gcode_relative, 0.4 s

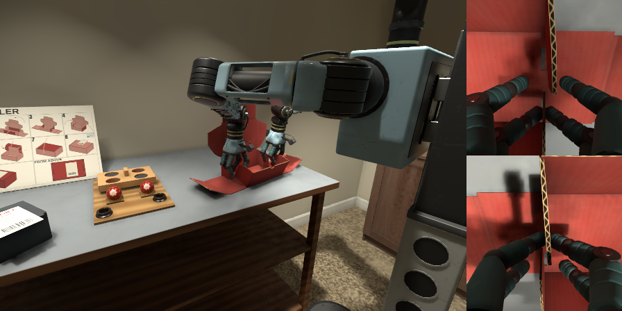R 481 -103 53, 14 0 -99, -1 100 -1, 0, tips 19 -3 129, 19 10 126, -19 25 131, -19 -25 131. L 493 105 44, 1 0 -100, -1 100 0, 32, tips 19 24 131, 19 -24 131, -19 -7 126, -19 7 126. Base. Camera -147 684 385, 71 -64 -30, -66 -75 2

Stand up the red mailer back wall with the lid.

T1 G91 G1 X11.0 Y0.4 Z-16.8
T2 G91 G1 X0.0 Y0.0 Z0.0 A0.0 B0.0 C0.0 S32.4
